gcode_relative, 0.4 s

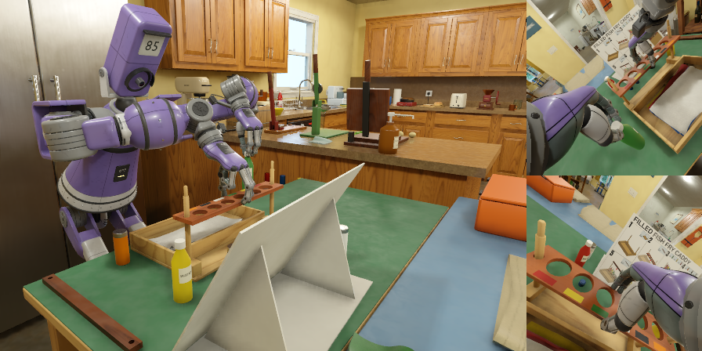R 616 -27 150, 4 -1 -100, 100 0 4, 58, tips 15 11 125, 23 83 125, 6 84 125, -10 42 56. L 465 197 209, -1 0 -100, -97 26 1, 12, tips 16 -33 125, 24 -61 126, 7 -60 125, -10 -43 56. Base. Camera 1182 -631 424, -60 76 -26, 78 62 1

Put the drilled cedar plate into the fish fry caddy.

T1 G91 G1 X0.2 Y-0.1 Z-10.0 A0.0 B0.0 C0.0 S43.1
T2 G91 G1 X0.0 Y0.0 Z0.0 A0.0 B0.0 C0.0 S0.2
T2 M100 (thumb) -1.5 -0.8 0.1
